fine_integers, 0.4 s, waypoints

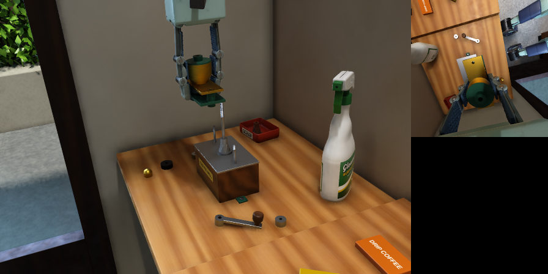R 502 67 231, -1 0 -100, -99 10 1, 48. Base. Camera 194 -597 466, 38 82 -43, 89 -45 -7
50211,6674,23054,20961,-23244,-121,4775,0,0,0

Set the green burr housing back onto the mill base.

54343,6180,22105,20988,-23302,-49,3674,-4,1,0
